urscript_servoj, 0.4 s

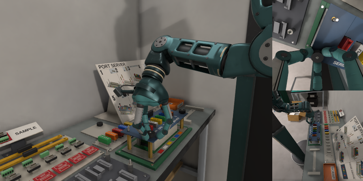R joints 69 -18 118 41 -100 93, 212 -148 89, 0 0 -100, -91 -42 0, 26, tips 0 -20 151, 17 10 151, -22 12 153. Torso joints 813. Base. Camera 415 270 320, -35 -91 -22, -93 37 -3
servoj([1.2071, -0.3208, 2.0546, 0.7086, -1.7399, 1.6218])
rq_move(210)
set_thumb([0.000, -0.020, 0.151])
set_index([0.017, 0.010, 0.151])
set_middle([-0.022, 0.012, 0.153])
set_torso([0.813])
set_base([0.000, 0.000, 0.0000])

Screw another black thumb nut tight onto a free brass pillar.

servoj([1.0566, -0.4790, 2.1535, 0.4368, -1.1255, 2.4196])
rq_move(245)
set_thumb([0.000, -0.016, 0.150])
set_index([0.011, 0.006, 0.149])
set_middle([-0.014, 0.008, 0.150])
set_base([0.000, 0.000, -0.0004])
